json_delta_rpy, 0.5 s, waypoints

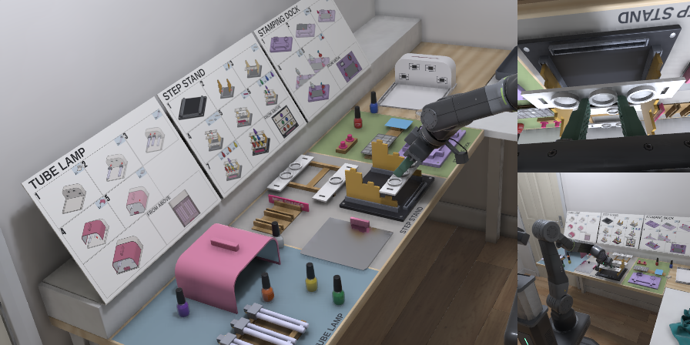R 474 -167 88, 60 -7 -80, 12 99 0, 35. Base. Camera -8 1401 1063, 43 -75 -50, -89 -43 -12

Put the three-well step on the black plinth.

{"arm": {"position": {"x": 1.8, "y": -0.3, "z": -8.1}, "rotation": {"roll": -0.4, "pitch": 0.2, "yaw": -0.2}, "grip": 0.00}, "base": {"forward": -0.1, "left": -0.2, "turn_left": 0.0}}
